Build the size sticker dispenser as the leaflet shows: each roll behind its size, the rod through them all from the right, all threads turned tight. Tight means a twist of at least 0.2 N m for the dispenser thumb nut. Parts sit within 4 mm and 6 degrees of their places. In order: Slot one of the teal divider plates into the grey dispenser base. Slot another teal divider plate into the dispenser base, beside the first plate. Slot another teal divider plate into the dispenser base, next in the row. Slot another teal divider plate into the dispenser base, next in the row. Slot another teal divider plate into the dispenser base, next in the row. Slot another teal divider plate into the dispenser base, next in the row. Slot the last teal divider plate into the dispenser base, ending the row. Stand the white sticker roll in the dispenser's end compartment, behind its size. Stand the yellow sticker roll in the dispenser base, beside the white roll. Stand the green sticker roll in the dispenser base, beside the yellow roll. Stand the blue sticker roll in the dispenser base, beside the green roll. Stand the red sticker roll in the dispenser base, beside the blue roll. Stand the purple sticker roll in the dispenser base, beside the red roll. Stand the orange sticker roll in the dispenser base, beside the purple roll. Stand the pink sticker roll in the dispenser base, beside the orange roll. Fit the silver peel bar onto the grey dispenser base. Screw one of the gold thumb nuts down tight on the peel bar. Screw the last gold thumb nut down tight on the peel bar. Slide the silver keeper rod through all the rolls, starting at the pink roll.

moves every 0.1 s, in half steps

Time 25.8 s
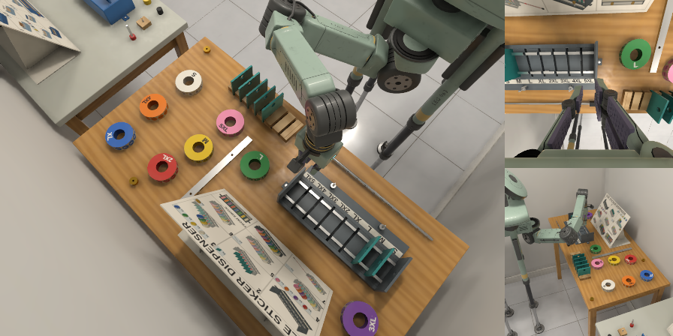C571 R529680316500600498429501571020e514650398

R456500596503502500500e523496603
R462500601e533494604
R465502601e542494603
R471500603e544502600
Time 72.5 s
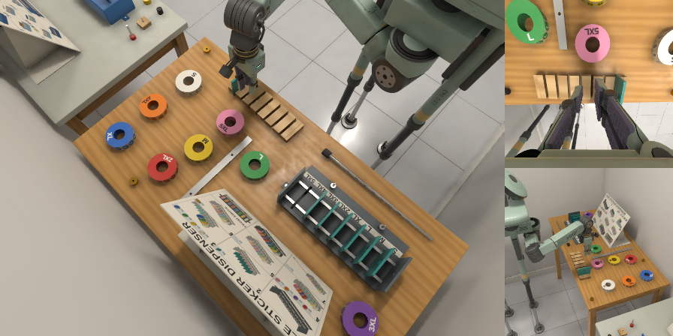C571 R491690379499600499430500571020e542653453

R477510596e547498534
R474518580
R475528558
R484532531
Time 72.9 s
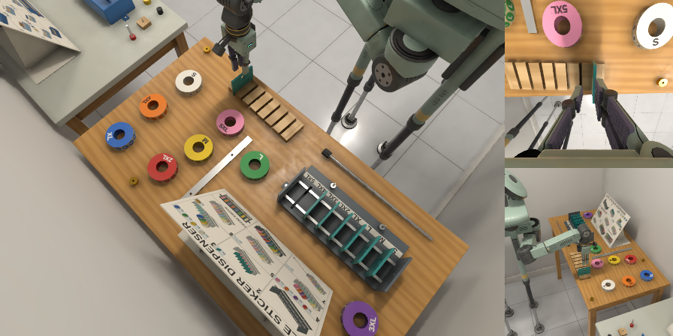C571 R485694399500600499431501572020e550656459

R494530510
R499518502
hold
hold
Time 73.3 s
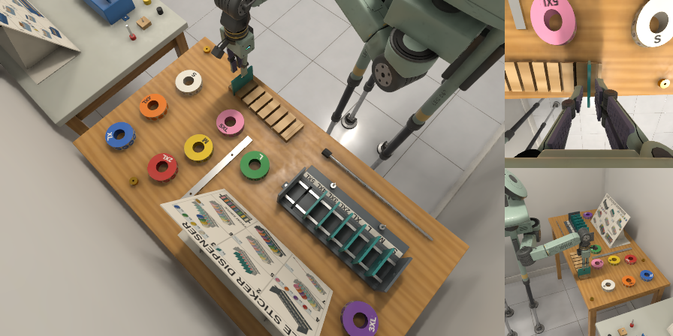C571 R484698401500600500431500572020e550658460

R504508501
R506522502
R505540504501502498500
R502550501
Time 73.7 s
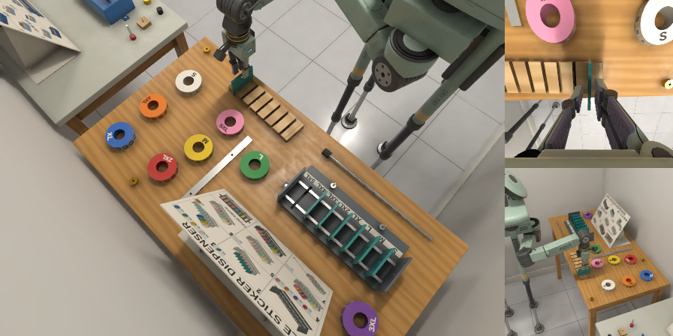C571 R485703401500600500431500573020e551660461

R500544500500500500500
R500530500
R502514501
R501504498
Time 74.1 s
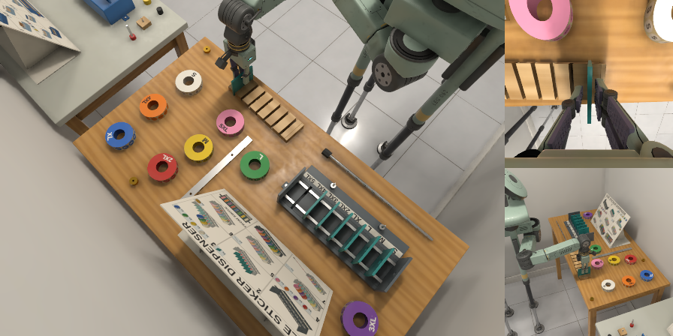C571 R485710401500600500431500573020e551663462

hold
R500500500500500500480
hold
hold
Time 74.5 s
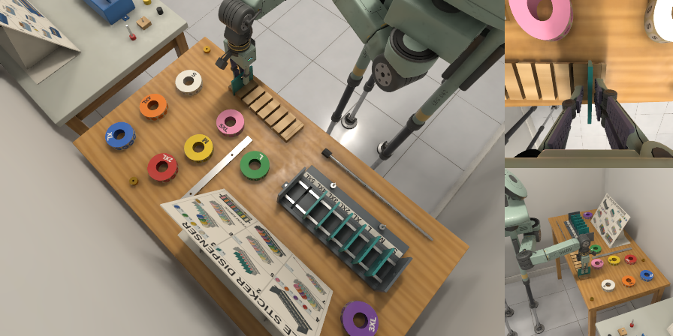C571 R485710401500600500431500573019e551663462

hold
hold
hold
hold
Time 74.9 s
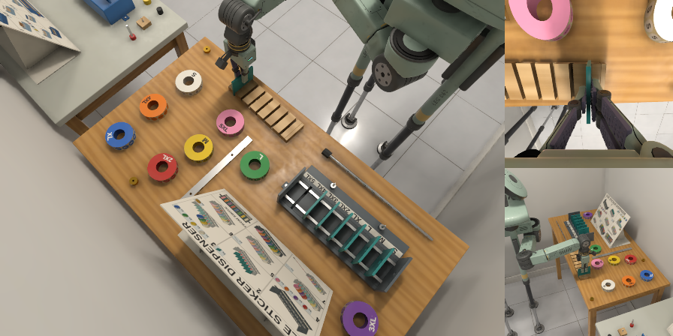C571 R485710401500600500431500573006e551663462

hold
hold
hold
R498484499
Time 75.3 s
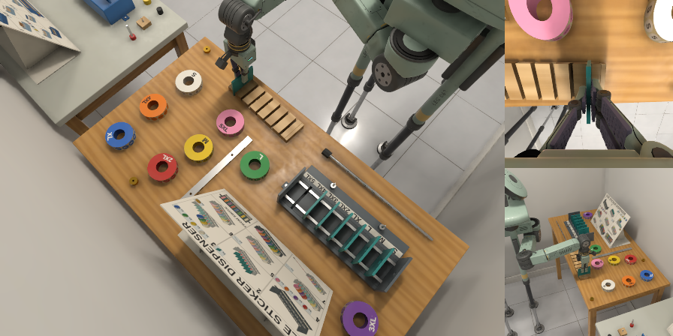C571 R485710401500600500431500573005e551663462

R500464497
R502436494
R507412488
R514402470498498499500
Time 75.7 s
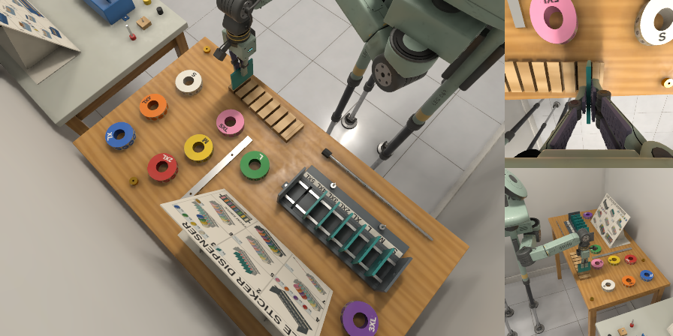C571 R486697400500600500431500573005e551657460

R521408453
R529428431498498499500
R537452416497500497500
R544474404497500497500
